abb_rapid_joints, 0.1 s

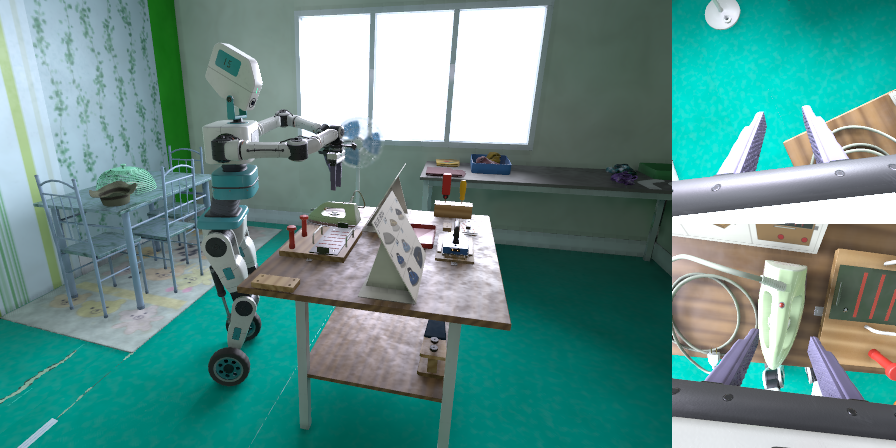R joints 90 7 -80 68 -94 99 79, 524 -16 200, -1 -1 -100, -33 -94 1, 70. L joints 113 55 -118 100 -105 84 100, 530 401 196, 24 37 -90, 82 -57 -1, 52. Torso joints 388. Base. Camera 479 -2008 679, 2 95 -32, 100 -2 0
T_ROB_R: MoveAbsJ [89.5,7.4,-80.1,67.7,-94.0,99.4,79.2], vmax, fine, tool0;
T_ROB_R: g_MoveTo 70.0;
T_ROB_L: MoveAbsJ [112.8,54.9,-117.6,100.3,-104.9,84.0,100.2], vmax, fine, tool0;
T_ROB_L: g_MoveTo 51.8;
Set_torso [388.2];
Set_base [0.0,0.0,0.0];

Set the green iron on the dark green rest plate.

T_ROB_R: MoveAbsJ [89.6,6.2,-80.2,66.0,-94.4,98.9,78.2], vmax, fine, tool0;
Set_base [0.0,0.1,0.0];
